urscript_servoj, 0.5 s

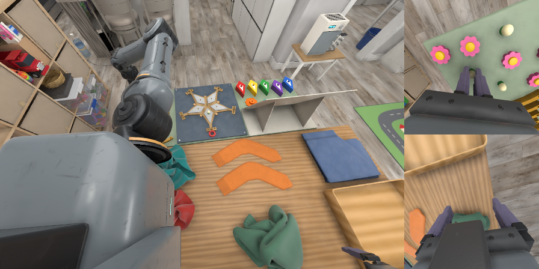R joints 41 -13 9 79 -36 -115 34, 628 -159 146, 14 2 -99, -2 -100 -2, 94. L joints 111 82 99 83 61 7 -13, -169 698 16, 0 0 -100, 90 -44 0, 15. Torso joints 473. Base. Head 86 63. Camera 165 63 706, 3 45 -89, 100 -7 0
servoj([0.7143, -0.2189, 0.1552, 1.3770, -0.6323, -2.0036, 0.5944]) # right
rq_move(0) # right
servoj([1.9330, 1.4314, 1.7321, 1.4444, 1.0593, 0.1139, -0.2199]) # left
rq_move(215) # left
set_torso([0.473])
set_base([0.000, 0.000, 0.0000])
set_head([1.4994, 1.0987])

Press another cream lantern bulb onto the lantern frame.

servoj([0.7153, -0.2183, 0.1553, 1.3759, -0.6322, -2.0033, 0.5943]) # right
servoj([1.9107, 1.2657, 1.6699, 1.5944, 1.1445, 0.0929, -0.1935]) # left
rq_move(255) # left
set_base([0.000, 0.000, 0.0001])
